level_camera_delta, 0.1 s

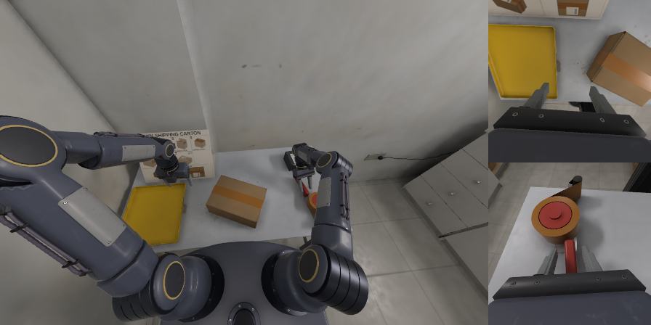R 349 817 447, 21 74 -64, -95 0 -31, 48. L -276 616 361, 0 100 0, 100 0 4, 80. Base. Camera 868, 0 79 61, 100 0 0

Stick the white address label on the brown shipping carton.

R500469503509491508497 L500500500 B500500500
